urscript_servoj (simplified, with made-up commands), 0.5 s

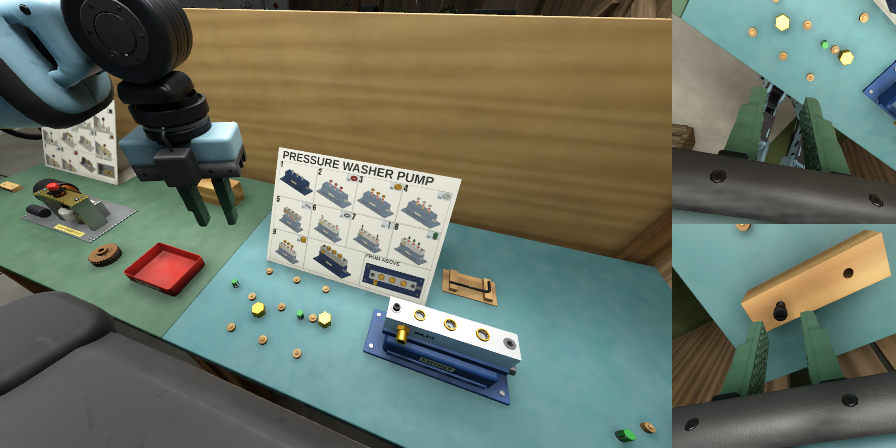R joints 116 96 -105 113 86 -82 -58, 340 -521 102, 0 1 -100, 97 -24 0, 27. L joints 148 62 -103 125 117 -97 87, 351 276 314, 0 0 -100, 42 -91 0, 28. Torso joints 463. Base. Camera 156 28 546, 69 25 -68, 34 -94 0
right: servoj([2.0175, 1.6681, -1.8309, 1.9705, 1.5081, -1.4308, -1.0204])
right: rq_move(191)
left: servoj([2.5828, 1.0890, -1.7959, 2.1866, 2.0390, -1.7014, 1.5259])
left: rq_move(189)
set_torso([0.463])
set_base([0.000, 0.000, 0.0000])

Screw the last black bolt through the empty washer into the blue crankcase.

right: servoj([1.9994, 1.6693, -1.8422, 1.9621, 1.4928, -1.4026, -1.0907])
set_base([0.000, 0.000, 0.0001])
